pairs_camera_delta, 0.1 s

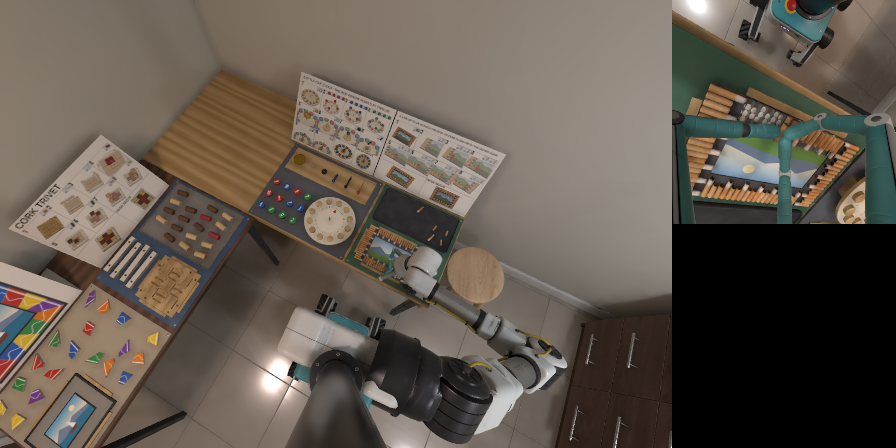R 203 182 1189, -23 23 94, -85 -52 -8, 3, tips 0 -11 167, 5 4 167, -4 4 168. Camera 1179, 0 -36 -93

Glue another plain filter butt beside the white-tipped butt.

position x=-3 y=+7 z=+11 rotation rx=+0.0 ry=-0.5 rz=+0.2 grip=-3 thumb thumb_x=+0 thumb_y=+4 thumb_z=-2 index index_x=-4 index_y=-3 index_z=-3 middle middle_x=+4 middle_y=-3 middle_z=-3
